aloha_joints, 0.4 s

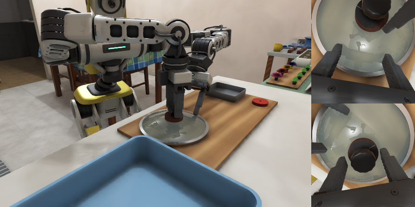R joints 110 7 -104 69 113 -87 165, 495 -1 72, 0 0 -100, 96 -28 0, 57. L joints 96 46 -93 110 95 -54 -2, 466 64 42, 24 -53 -82, -91 -42 0, 70. Torso joints 236. Base. Camera 931 -342 339, -77 49 -42, 54 84 -1
[1.673, 0.803, -1.621, 1.916, 1.665, -0.951, -0.028, 0.64, 1.922, 0.118, -1.814, 1.199, 1.970, -1.523, 2.882, 0.52, 0.236, 0.000, 0.000, 0.000]

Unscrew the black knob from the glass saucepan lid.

[1.670, 0.801, -1.627, 1.917, 1.658, -0.951, -0.025, 0.64, 1.922, 0.119, -1.814, 1.200, 1.969, -1.523, 2.882, 0.19, 0.235, 0.000, 0.000, 0.000]
